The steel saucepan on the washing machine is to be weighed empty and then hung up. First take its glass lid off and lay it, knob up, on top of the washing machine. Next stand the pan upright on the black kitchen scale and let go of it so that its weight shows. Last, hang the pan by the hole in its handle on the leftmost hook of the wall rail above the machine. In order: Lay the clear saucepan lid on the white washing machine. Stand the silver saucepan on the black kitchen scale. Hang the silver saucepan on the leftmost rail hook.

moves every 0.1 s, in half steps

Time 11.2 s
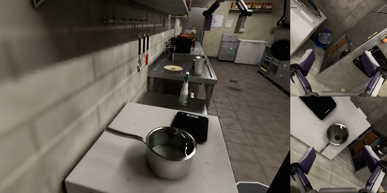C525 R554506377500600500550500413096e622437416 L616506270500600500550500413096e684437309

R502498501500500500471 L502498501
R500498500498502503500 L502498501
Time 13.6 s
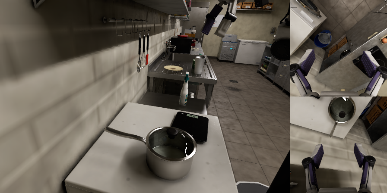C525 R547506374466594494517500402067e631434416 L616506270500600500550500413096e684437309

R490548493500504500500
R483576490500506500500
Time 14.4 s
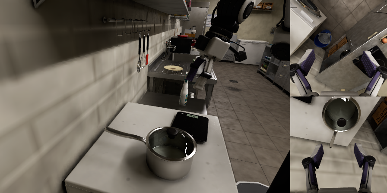C525 R538545369466594497507500400067e614446404 L616506269500600500550500413096e684437309

R478608486499508502500
R478608486499508502500
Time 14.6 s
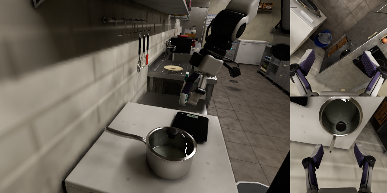C525 R535556367466594498504500400067e608453400 L616506269500600500550500413096e684437309

R478600486499508502500
R483584490499506502500
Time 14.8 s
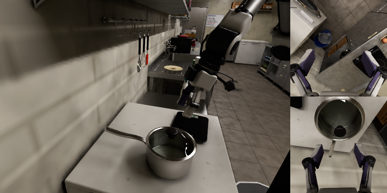C525 R533566366466594499502500400067e603459396 L616507269500600500550500413096e684437309

R487564490499504502500
R495536496
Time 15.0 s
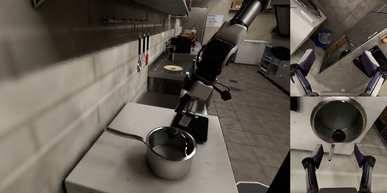C525 R531572365466594500500500400067e599464394 L616507269500600500550500413096e684437309

hold
hold
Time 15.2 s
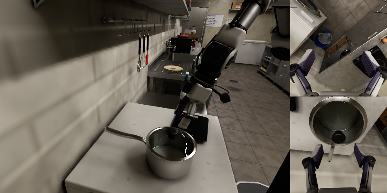C525 R531573365466594499501500400067e599466394 L616506269500600500550500413096e684437309

hold
hold
hold
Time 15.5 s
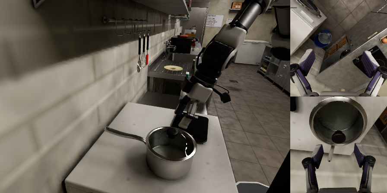C525 R532573365466594499501499400067e599465394 L616506270500600500550500413096e684437309

hold
R500498500
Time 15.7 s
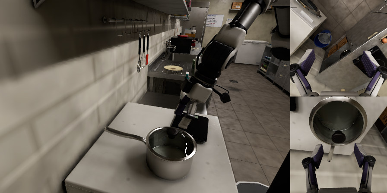C525 R531573365466594499501499400067e599466394 L616506269500600500550500413096e684437309

hold
hold
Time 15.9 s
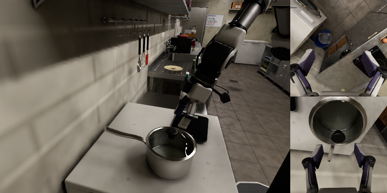C525 R531573364466594499501499400067e599466394 L616506269500600500550500413096e684437309

hold
R496514502
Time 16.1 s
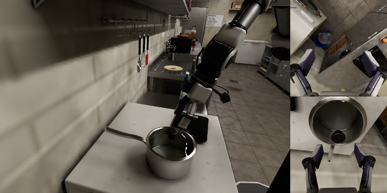C525 R531573364466594499501499400067e599466394 L616506269500600500550500413096e684437309

R489530502
R483548502
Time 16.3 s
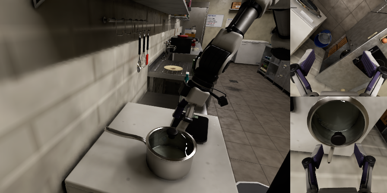C525 R530577364466594499501499400067e597468393 L616506269500600500550500413096e684437309

R482554501
R484550501
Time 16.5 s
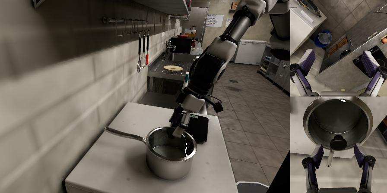C525 R527583364466594499501500400067e594473393 L616506269500600500550500413096e684437309

R487538500
R494520501
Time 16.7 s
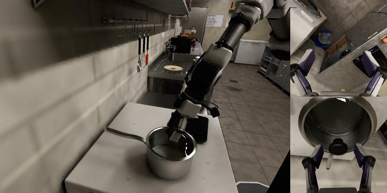C525 R526586364466594499500500400067e591476393 L616507269500600500550500413096e684437309

hold
hold
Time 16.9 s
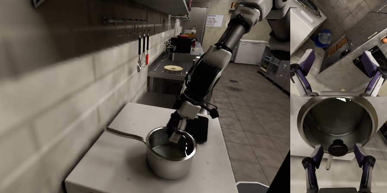C525 R526587364466594499501499400067e591477392 L616506270500600500550500413096e684437309

R503498502500502500460
R503498502500502500460
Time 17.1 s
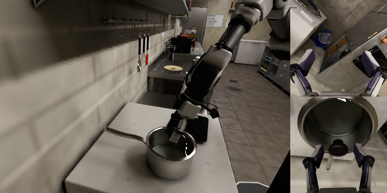C525 R526587364466594500500500400058e591477392 L616506270500600500550500413096e684437309

R502498501500500500460
R502498501500500500460
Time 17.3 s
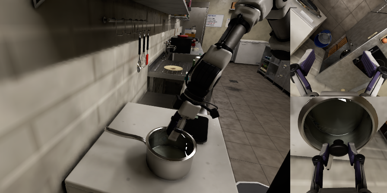C525 R526587364466594500500500400040e591477392 L616506270500600500550500413096e684437309

R502498501500500500490
R502498501502500501490
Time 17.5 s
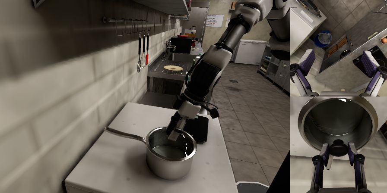C525 R526587364466594499500499400039e591477392 L616506270500600500550500413096e684437309

R502498501502500501490
hold
hold
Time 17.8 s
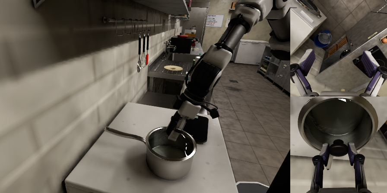C525 R526587364466594500500500400039e591477392 L616506270500600500550500413096e684437309

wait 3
R503482502
R501464506
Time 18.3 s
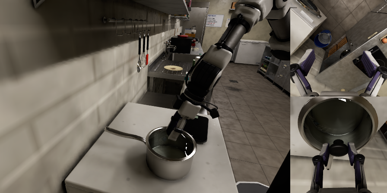C525 R526586365466594500500500400039e591477392 L616506269500600500550500413096e684437309

R492446517
R484442535500502500500
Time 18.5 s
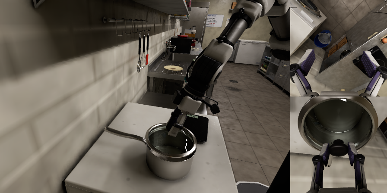C525 R525581366466594500500500400039e592474394 L616507269500600500550500413096e684437309

R465456564500506500500
R449480584500506500500
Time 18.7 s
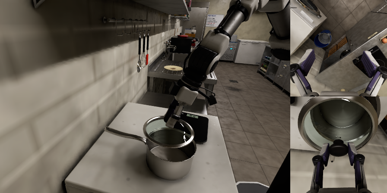C525 R522576371466594501499500400039e591471400 L617506269500600500550500413096e684437309

R443496595500508500500
R442500597500508500500
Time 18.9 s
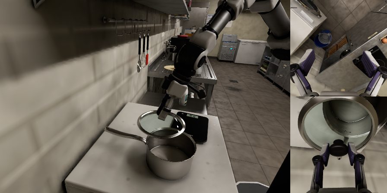C525 R516576381466594501496500400039e586471408 L616506270500600500550500413096e684437309

R443498595502508501500
R445496596500508503500
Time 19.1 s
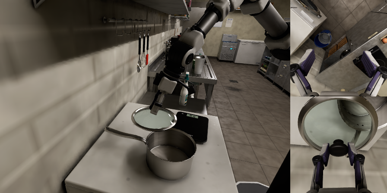C525 R510577390467594502494500400039e583473416 L616506270500600500550500413096e684437309

R446498595500508503500
R449506592502508501500
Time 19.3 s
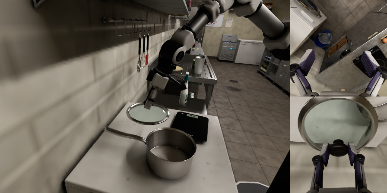C525 R506576398466594502492499400039e579475424 L616506270500600500550500413096e684437309

R457536573502506501500
R470568550
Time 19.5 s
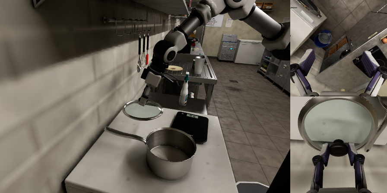C525 R499579408467594503489499401039e576479429 L616506270500600500550500413096e684437309

R486590525
R498596506
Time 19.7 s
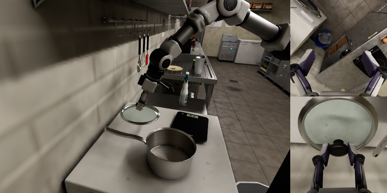C525 R497586411467594503488500401039e573486429 L616506270500600500550500413096e684437309

R506586499
R506566499
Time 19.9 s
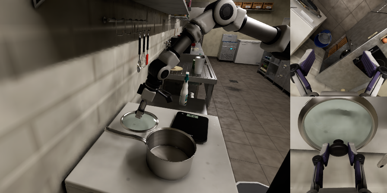C525 R497598411466594504488500401039e571493427 L616507270500600500550500413096e684437309

R506544499
R506532499
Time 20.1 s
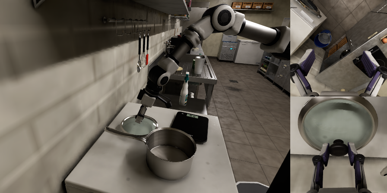C525 R497604412466594504488500401039e570497426 L616506270500600500550500413096e684437309

R504524498
R506522499500500500523
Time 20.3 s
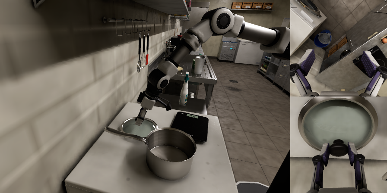C525 R497607412466594504488500401039e570500425 L616506270500600500550500413096e684437309

R504512498
hold
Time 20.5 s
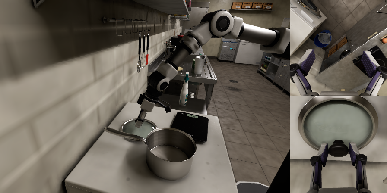C525 R497609411466594504488500401055e570501425 L616506270500600500550500413096e684437309

hold
hold
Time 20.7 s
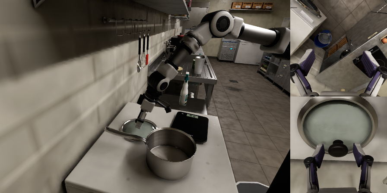C525 R497609411466594504488500401063e570501425 L616506270500600500550500413096e684437309

hold
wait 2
R506496499
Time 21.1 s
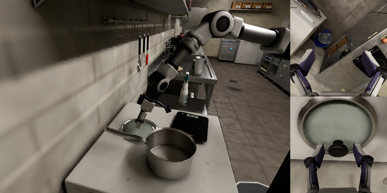C525 R497609411466594504488500401063e570501425 L616506270500600500550500413096e684437309

R507496500
hold
